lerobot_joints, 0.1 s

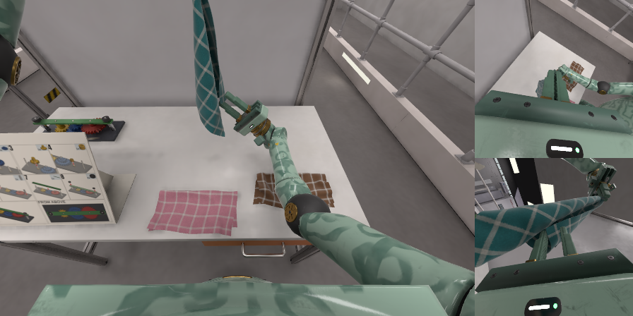R joints 42 -19 15 48 135 -99 -162, 572 34 1129, 17 78 60, -12 -59 80, 26. L joints 103 19 -46 62 131 -114 18, 577 77 1397, 26 -66 -70, -93 -37 1, 2. Torso joints 397. Base. Head 0 52. Camera 122 0 1427, 62 0 -79, 0 -100 0
{"right_j1.pos": 42.4, "right_j2.pos": -18.6, "right_j3.pos": 14.8, "right_j4.pos": 48.4, "right_j5.pos": 135.1, "right_j6.pos": -99.3, "right_j7.pos": -162.1, "right_grip.pos": 23, "left_j1.pos": 103.5, "left_j2.pos": 19.4, "left_j3.pos": -45.9, "left_j4.pos": 62.2, "left_j5.pos": 131.3, "left_j6.pos": -114.4, "left_j7.pos": 18.0, "left_grip.pos": 2, "t1.pos": 397.4, "forward.pos": 0.0, "left.pos": 0.0, "turn_left.pos": 0.0, "pan.pos": 0.0, "tilt.pos": 51.9}

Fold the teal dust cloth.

{"right_j1.pos": 42.3, "right_j2.pos": -18.7, "right_j3.pos": 14.8, "right_j4.pos": 48.8, "right_j5.pos": 135.0, "right_j6.pos": -99.1, "right_j7.pos": -161.9, "right_grip.pos": 23, "left_j1.pos": 103.5, "left_j2.pos": 19.4, "left_j3.pos": -45.9, "left_j4.pos": 62.2, "left_j5.pos": 131.3, "left_j6.pos": -114.4, "left_j7.pos": 18.0, "left_grip.pos": 4, "t1.pos": 397.4, "forward.pos": 0.0, "left.pos": 0.1, "turn_left.pos": 0.0, "pan.pos": 0.0, "tilt.pos": 51.9}
